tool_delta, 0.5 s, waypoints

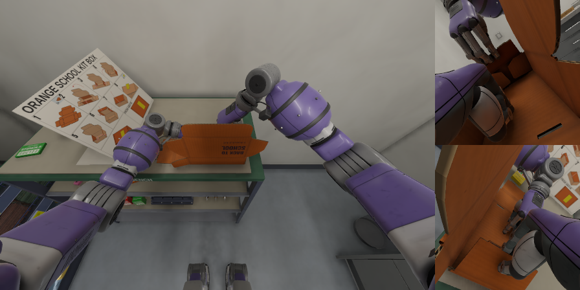R 54 396 353, 23 97 8, -97 22 8, 5, tips 13 28 124, 22 47 125, 4 48 124, -13 49 123. L -38 485 371, 51 86 2, -86 51 -2, 0, tips 22 -44 81, 17 -49 125, 6 -44 75, -10 -40 66. Base. Head 0 52. Camera 1385, 0 79 62, 100 0 0

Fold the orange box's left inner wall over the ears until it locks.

R499502504498501500509t500494500i502507501m500508501r500507500 L501502506499501500500t500500500i499492501m500500500r500500500 B500500500 E501499
